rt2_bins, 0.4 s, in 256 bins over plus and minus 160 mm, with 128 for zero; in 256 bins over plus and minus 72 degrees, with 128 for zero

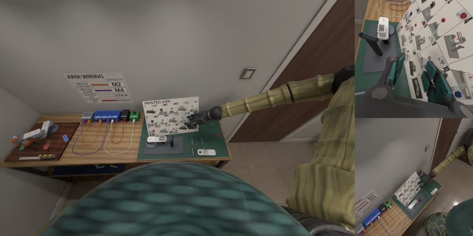R 640 -47 176, 19 68 -71, 96 -28 0, 52. Head 4 52. Camera 125 5 885, 61 4 -79, 7 -100 0

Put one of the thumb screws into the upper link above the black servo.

0 161 62 122 133 127 115 141 128 128
